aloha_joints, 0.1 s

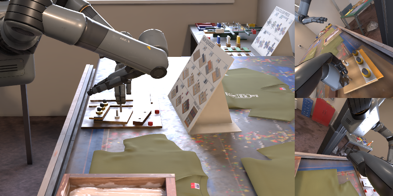R joints 60 117 -84 112 -40 84 55, 321 -350 191, -2 4 -100, -51 86 5, 28, tips 58 103 74, 33 143 96, 6 153 101, -22 145 97. L joints 86 58 -111 96 -35 42 86, 460 52 69, 2 -1 -100, 34 94 0, 8, tips 17 -33 123, 25 -59 124, 6 -57 125, -13 -42 57. Torso joints 693. Base. Camera -84 -1615 657, 35 88 -32, 93 -37 0
[1.505, 1.017, -1.940, 1.679, -0.613, 0.736, 1.509, 0.09, 0.017, -0.033, 0.123, 0.025, -0.059, 0.124, 0.006, -0.057, 0.125, -0.013, -0.042, 0.057, 1.040, 2.043, -1.459, 1.961, -0.697, 1.461, 0.953, 0.29, 0.058, 0.103, 0.074, 0.033, 0.143, 0.096, 0.006, 0.153, 0.101, -0.022, 0.145, 0.097, 0.693, 0.000, 0.000, 0.000]

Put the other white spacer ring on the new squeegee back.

[1.499, 1.014, -1.941, 1.678, -0.615, 0.730, 1.507, 0.00, 0.018, -0.043, 0.120, 0.024, -0.054, 0.123, 0.006, -0.052, 0.122, -0.013, -0.042, 0.057, 1.040, 2.043, -1.459, 1.961, -0.697, 1.460, 0.953, 0.30, 0.059, 0.103, 0.074, 0.033, 0.143, 0.096, 0.006, 0.154, 0.101, -0.022, 0.145, 0.097, 0.693, 0.000, 0.000, 0.000]
